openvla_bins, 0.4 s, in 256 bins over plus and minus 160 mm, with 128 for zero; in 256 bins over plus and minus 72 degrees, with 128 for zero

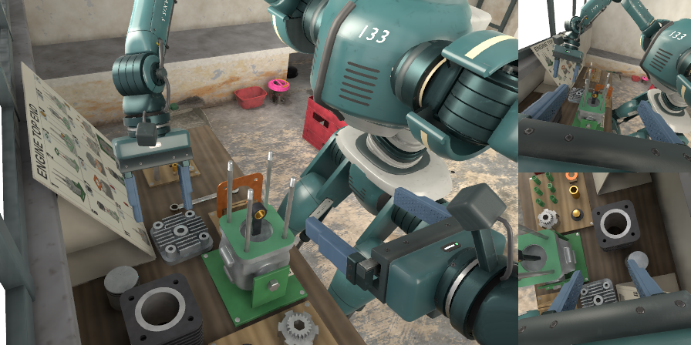R -156 57 635, 10 96 26, -89 21 -41, 70. L 111 45 421, -45 -36 81, 89 -24 39, 110. Base. Camera 1366, 6 -77 -63

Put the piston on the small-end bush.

104 144 116 153 121 141 162 128 128 128 128 128 128 255 128 128 128
